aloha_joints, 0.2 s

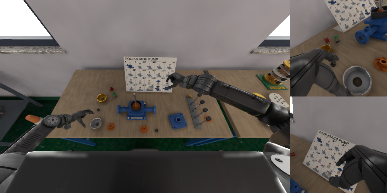R joints 45 63 -61 125 40 -40 70, 491 -135 1102, 11 50 -86, 97 12 19, 18, tips 13 18 105, 13 61 106, 6 37 62, -9 34 55, -18 33 49. L joints -29 56 4 94 97 -39 -34, 351 393 886, -9 -34 -94, -97 26 0, 81, tips 13 11 103, 20 -89 104, 5 -90 105, -8 -34 56, -18 -33 50. Torso joints 881. Base. Head 0 57. Camera 122 1 1538, 54 0 -84, 0 -100 0
[-0.509, 0.977, 0.077, 1.633, 1.693, -0.686, -0.590, 1.00, 0.013, 0.011, 0.103, 0.020, -0.089, 0.104, 0.005, -0.090, 0.105, -0.008, -0.034, 0.056, -0.018, -0.033, 0.050, 0.793, 1.107, -1.072, 2.175, 0.701, -0.702, 1.213, 0.22, 0.013, 0.018, 0.105, 0.013, 0.061, 0.106, 0.006, 0.037, 0.062, -0.009, 0.034, 0.055, -0.018, 0.033, 0.049, 0.881, 0.000, 0.000, 0.000, 0.000, 0.999]

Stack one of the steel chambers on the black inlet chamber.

[-0.508, 0.979, 0.074, 1.634, 1.687, -0.683, -0.585, 1.00, 0.013, 0.010, 0.103, 0.020, -0.089, 0.104, 0.005, -0.090, 0.105, -0.008, -0.034, 0.055, -0.017, -0.033, 0.050, 0.817, 1.275, -1.028, 2.176, 0.827, -0.585, 1.146, 0.22, 0.013, 0.018, 0.105, 0.013, 0.061, 0.106, 0.006, 0.037, 0.062, -0.009, 0.034, 0.055, -0.017, 0.033, 0.050, 0.881, 0.000, 0.000, 0.000, -0.001, 0.999]
